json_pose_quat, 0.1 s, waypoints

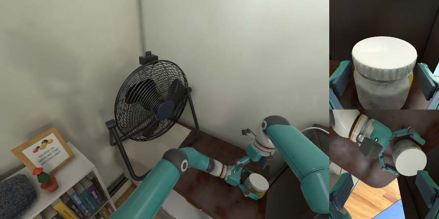R 605 -41 169, 0 1 -100, 70 -71 0, 96. L 636 -109 47, 17 -98 -9, -98 -17 0, 96. Camera 133 52 695, 67 48 -57, 58 -81 0
{"right": {"position": [0.605, -0.041, 0.169], "rotation": [0.003, -0.925, -0.379, -0.001], "gripper": 0.096}, "left": {"position": [0.636, -0.109, 0.047], "rotation": [0.435, 0.566, -0.473, 0.517], "gripper": 0.096}}

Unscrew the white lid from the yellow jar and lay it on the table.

{"right": {"position": [0.606, -0.042, 0.169], "rotation": [0.002, -0.923, -0.384, -0.001]}, "left": {"position": [0.635, -0.108, 0.048], "rotation": [0.434, 0.566, -0.475, 0.516], "gripper": 0.055}}
